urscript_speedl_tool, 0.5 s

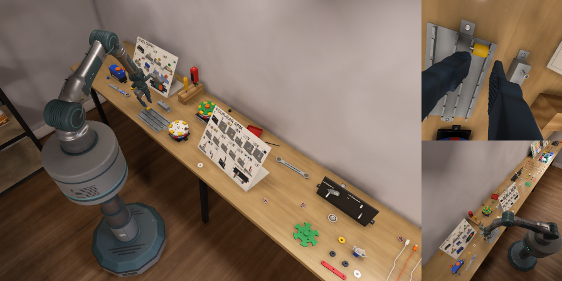R -433 1334 1469, 12 98 13, 66 -18 73, 30. Base. Camera 2235, -1 77 64, 100 1 0

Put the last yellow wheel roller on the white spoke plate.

speedl(in_tool([0.007, -0.011, 0.050, 0.00, 0.01, 0.04]), a=5)
rq_move(169)
set_base([0.000, 0.000, 0.000])
